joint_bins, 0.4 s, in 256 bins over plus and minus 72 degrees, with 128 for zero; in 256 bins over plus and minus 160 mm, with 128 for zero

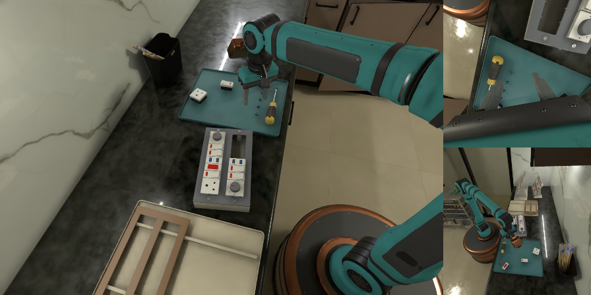R joints 49 0 103 0 78 17, 452 -444 118, 0 1 -100, 91 40 0, 62. Base. Camera 513 157 692, 6 -57 -82, -100 -6 -3

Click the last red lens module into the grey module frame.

141 139 115 128 130 88 143 128 128 128
